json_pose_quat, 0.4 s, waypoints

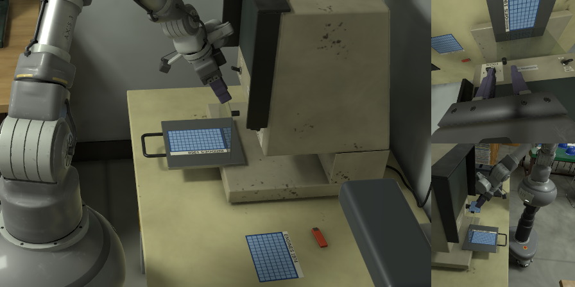R 605 -2 1028, 34 -33 -88, 67 74 -2, 35. Camera -595 -796 1999, 65 44 -62, 59 -81 5
{"arm": {"position": [0.605, -0.002, 1.028], "rotation": [0.227, 0.346, 0.905, -0.098], "gripper": 0.035}}

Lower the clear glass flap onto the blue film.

{"arm": {"position": [0.641, -0.033, 0.968], "rotation": [0.256, 0.367, 0.888, -0.104]}}
